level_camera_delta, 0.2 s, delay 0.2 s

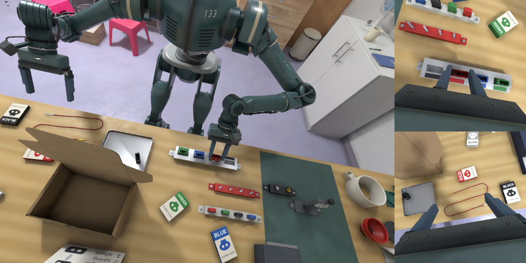R -378 495 397, -6 87 -49, -99 0 12, 110. L 187 615 281, -7 86 -50, -99 0 14, 39. Base. Camera 676, 15 84 52, 98 -18 0

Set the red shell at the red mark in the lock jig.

R500500500 L500512502500500500462 B500500500
